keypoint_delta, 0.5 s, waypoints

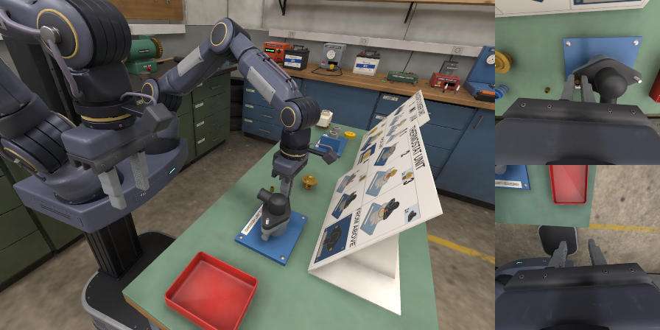R -175 249 295, 0 100 0, -36 0 -93, 40. L 127 401 496, 0 100 0, -58 0 -81, 12. Camera 493, 3 54 84, 100 -6 0

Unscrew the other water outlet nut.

R500500500500500501500500501 L500498500527500508473500492
